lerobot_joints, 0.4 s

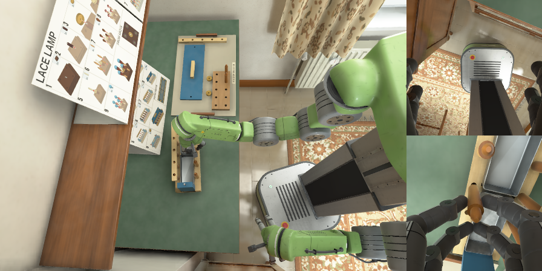R joints 16 6 47 63 115 154 97, 547 -328 116, 0 0 -100, 100 3 0, 14, tips 18 -14 147, 18 16 147, -18 5 147, -18 -8 146. L joints -16 -56 96 80 104 165 -150, 373 119 177, 0 0 -100, 0 -100 0, 126, tips 18 74 147, 18 -74 147, -18 -74 147, -18 74 147. Torso joints 748. Base. Camera 513 39 1213, -2 -34 -94, -96 27 -8
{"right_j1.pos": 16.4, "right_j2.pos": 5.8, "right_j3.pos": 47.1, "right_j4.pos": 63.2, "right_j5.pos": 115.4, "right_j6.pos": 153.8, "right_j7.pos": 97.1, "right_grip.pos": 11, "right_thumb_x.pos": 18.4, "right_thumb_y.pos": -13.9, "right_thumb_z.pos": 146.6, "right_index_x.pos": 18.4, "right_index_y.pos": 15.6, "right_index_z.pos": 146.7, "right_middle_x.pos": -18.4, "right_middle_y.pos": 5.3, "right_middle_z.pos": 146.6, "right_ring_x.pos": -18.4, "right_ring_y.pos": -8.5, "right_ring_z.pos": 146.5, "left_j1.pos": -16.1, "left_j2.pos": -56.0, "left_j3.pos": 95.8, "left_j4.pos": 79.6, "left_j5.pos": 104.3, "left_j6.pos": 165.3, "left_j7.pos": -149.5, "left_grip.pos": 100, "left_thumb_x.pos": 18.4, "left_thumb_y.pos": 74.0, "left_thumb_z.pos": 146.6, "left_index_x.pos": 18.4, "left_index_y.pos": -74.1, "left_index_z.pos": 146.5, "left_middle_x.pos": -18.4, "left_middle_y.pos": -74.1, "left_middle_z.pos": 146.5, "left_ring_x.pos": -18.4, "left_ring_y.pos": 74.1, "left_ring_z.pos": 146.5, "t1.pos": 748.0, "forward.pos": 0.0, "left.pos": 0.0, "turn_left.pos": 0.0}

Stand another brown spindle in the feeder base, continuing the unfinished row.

{"right_j1.pos": 16.8, "right_j2.pos": 5.5, "right_j3.pos": 43.5, "right_j4.pos": 67.2, "right_j5.pos": 118.9, "right_j6.pos": 150.3, "right_j7.pos": 100.0, "right_grip.pos": 0, "right_thumb_x.pos": 18.4, "right_thumb_y.pos": -12.2, "right_thumb_z.pos": 146.0, "right_index_x.pos": 18.4, "right_index_y.pos": 12.9, "right_index_z.pos": 145.9, "right_middle_x.pos": -18.4, "right_middle_y.pos": 3.8, "right_middle_z.pos": 146.1, "right_ring_x.pos": -18.4, "right_ring_y.pos": -6.7, "right_ring_z.pos": 146.2, "left_j1.pos": -16.1, "left_j2.pos": -56.0, "left_j3.pos": 95.8, "left_j4.pos": 79.6, "left_j5.pos": 104.3, "left_j6.pos": 165.3, "left_j7.pos": -149.5, "left_grip.pos": 100, "left_thumb_x.pos": 18.4, "left_thumb_y.pos": 74.0, "left_thumb_z.pos": 146.6, "left_index_x.pos": 18.4, "left_index_y.pos": -74.1, "left_index_z.pos": 146.5, "left_middle_x.pos": -18.4, "left_middle_y.pos": -74.1, "left_middle_z.pos": 146.5, "left_ring_x.pos": -18.4, "left_ring_y.pos": 74.1, "left_ring_z.pos": 146.5, "t1.pos": 748.0, "forward.pos": 0.0, "left.pos": 0.1, "turn_left.pos": 0.0}
